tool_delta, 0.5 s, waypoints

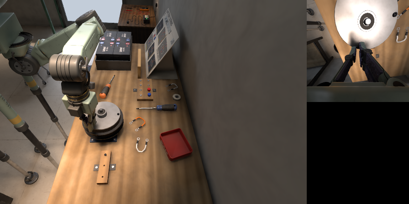R -200 513 356, 0 100 0, 99 0 -17, 8. Camera 636, 5 73 68, 100 -7 0

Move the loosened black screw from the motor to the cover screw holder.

R473518472500500576498
